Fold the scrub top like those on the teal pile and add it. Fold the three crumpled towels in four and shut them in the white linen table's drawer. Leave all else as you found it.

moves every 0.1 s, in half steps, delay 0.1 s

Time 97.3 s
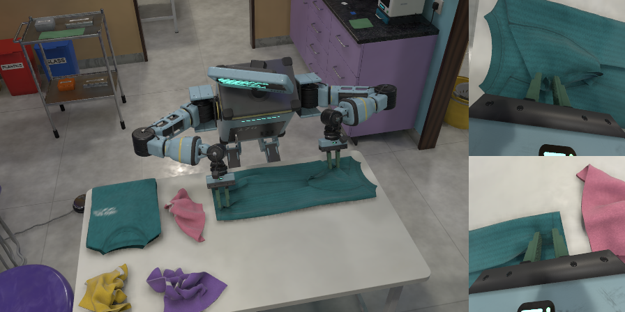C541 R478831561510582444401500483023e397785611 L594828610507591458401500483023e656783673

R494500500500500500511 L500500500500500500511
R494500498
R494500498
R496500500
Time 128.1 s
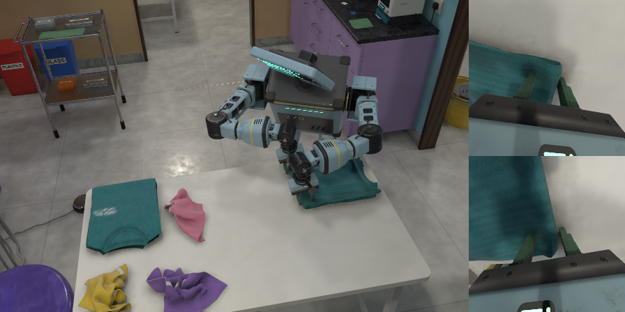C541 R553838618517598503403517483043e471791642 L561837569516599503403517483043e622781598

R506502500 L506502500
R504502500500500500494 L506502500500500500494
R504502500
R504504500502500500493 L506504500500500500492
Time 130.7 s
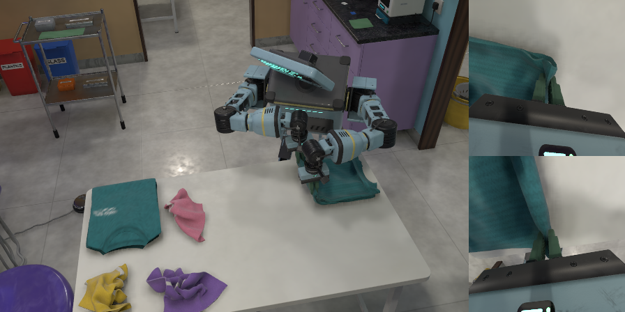C541 R559825618508600501402508483008e482779637 L568825570507600501402507483008e635774599

R516442503500500504500 L516442501500500504500
R516442501500500504500 L516442501500500504500
R516442501500500504500 L516442503500500504500
R516442503500500504500 L516444503
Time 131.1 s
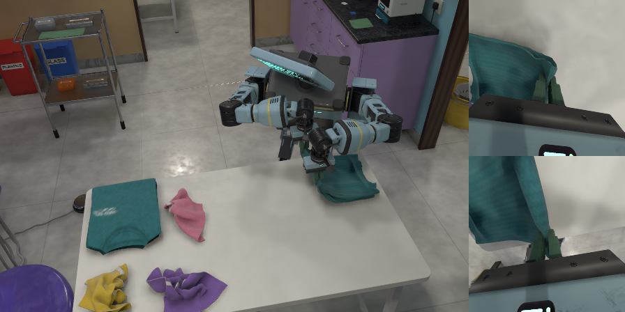C541 R562812619503600500402503483008e488771637 L571812571503600500402503483008e640769600

R512454503 L512452501500500502500
R508468501500500502500 L508466501500500502500
R504482500 L504482500
R502494500
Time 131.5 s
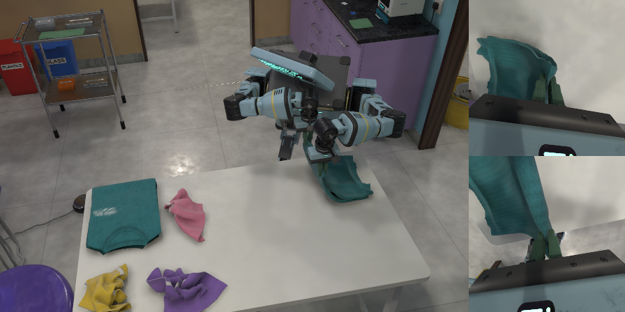C541 R565801620501600500402501483008e492765637 L574801572500600500401500483008e642765601

R500500500
hold
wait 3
R500494500e502496500 L500494500e500498500
R500484500e504494498 L500482500e498502498
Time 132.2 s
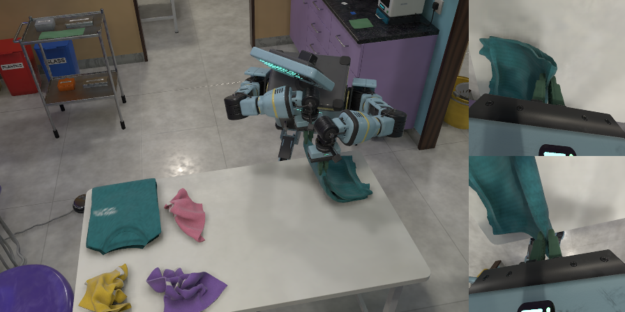C541 R566800620500600500402500483008e493764637 L574800572500600500401500483008e642765601

R500472502e506490498 L500470500498500502500e496500496
R500464502e508484499 L500464500e494492498
R500456502500500502500e510476501 L500454500e490484499
R502448500e510470501 L500448500e488476501
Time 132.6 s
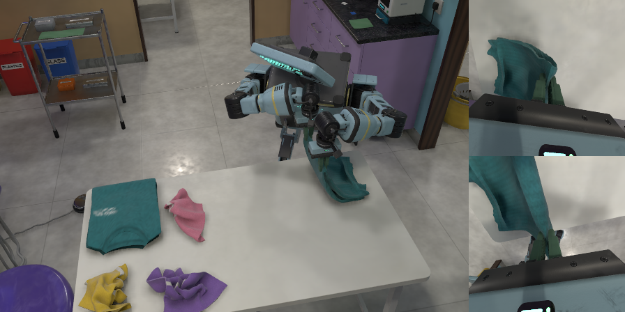C541 R566794620500600500401500483008e493762637 L574794572500600499401499483008e641764601

R500448500e508466503 L500448500e488472503
R500454500e504466504 L500454500e490472503
R500462500e504470502 L500460500e492474503
R500460500e504468502 L500460500e494470504
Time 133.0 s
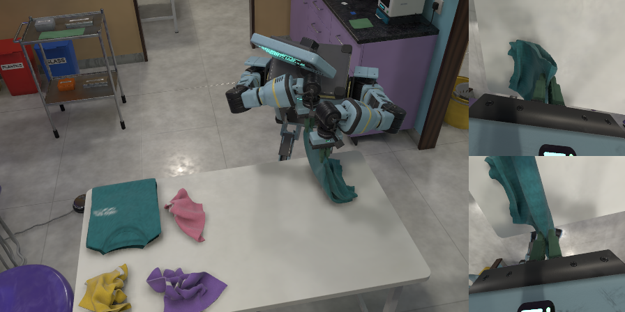C541 R566784620500600500402500483008e495755638 L574783572500600499401499483008e639759601

R500456500498500500500e504464504 L500456500e494466504
R500454500e504462504 L500454500e492464505
R500458502e504466504 L498458500e492468505
R500466500e504470504 L500464500e494472504
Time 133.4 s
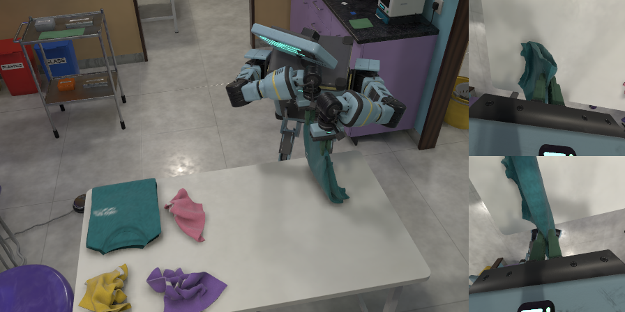C541 R566774620500600499402500483008e496748639 L574774572500600499401499483008e637752602

R500466500e504470504 L500466500e496474504
R500464500e504468504 L500462500498500500500e496470506
R500462502e504468504 L500462500e496466506
R500456502e505462506 L500458502e498460506
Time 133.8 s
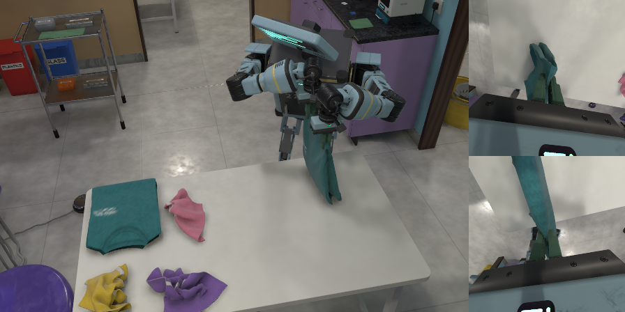C541 R566767620500600499402500483008e497741640 L574766572500600499401500483008e636745603

R500462500e504464506 L500460502e497462508
R500462500e505466506 L500462500e493462509
R500456500e505460508 L500456500e495456512
R500452502e507456511 L500454500e495452514
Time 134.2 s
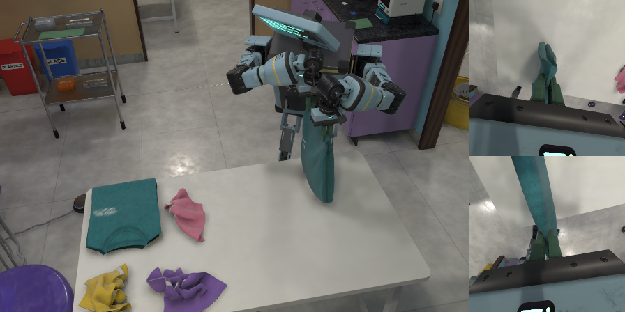C541 R566758620500600499402500483008e498734641 L574757572500600499401500483008e635737605

R500458502e507460513 L500456500e493456513
R500464500e507466513 L500464500e493460515
R498476498e505472514 L500478498502500500500e495466516
R498488498502500500500e505486508 Le495478512
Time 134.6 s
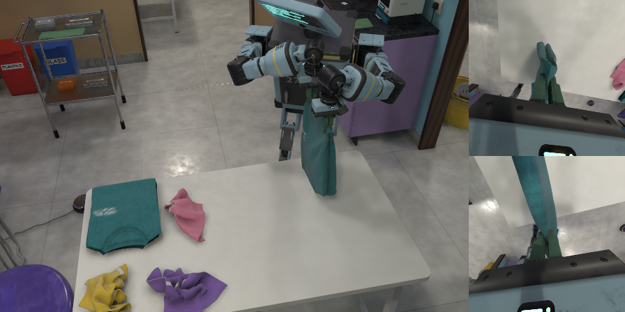C541 R566749620500600499402500483008e499725644 L574748572500600499401500483008e633728608

R498500498e506506500 L498504498
R500504498e502512496
L500496500500500500500
hold
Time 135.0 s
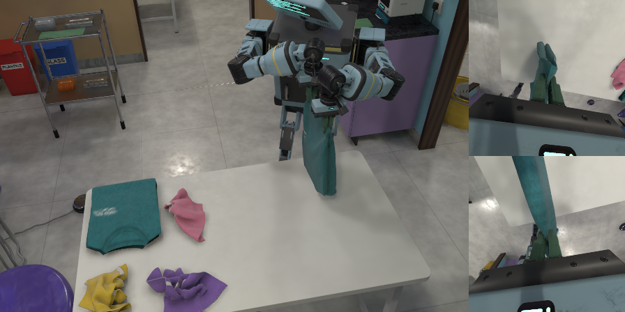C541 R566748619500600500402500483008e500725644 L574749572500600500401500483008e633726609

hold
L500496500
hold
hold
